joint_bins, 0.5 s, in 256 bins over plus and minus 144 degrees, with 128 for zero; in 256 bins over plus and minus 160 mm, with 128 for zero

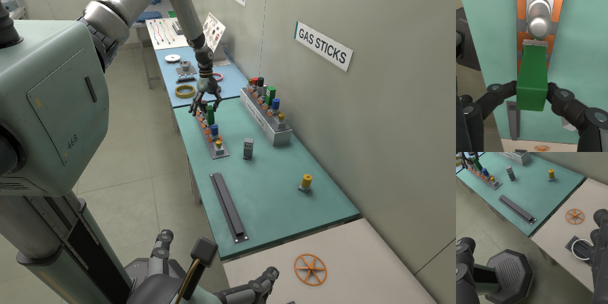R joints -15 79 43 125 -69 39 166, 423 -272 462, 25 77 -58, 91 -39 -13, 126, tips 0 -75 145, 23 74 147, 0 74 147, -23 74 147. L joints -41 131 -43 100 14 31 -34, 329 581 160, 7 -26 -96, 94 35 -2, 23, tips 0 21 144, 23 -86 142, 0 -20 146, -23 -78 145. Torso joints 896. Base. Camera 450 -425 798, -3 75 -67, 100 4 0

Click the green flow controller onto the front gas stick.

128 128 128 128 128 128 128 255 128 128 128 128 128 128 128 128 128 128 128 128 127 128 129 128 128 128 127 17 128 128 128 128 128 128 128 128 128 128 128 128 128 128 128 128
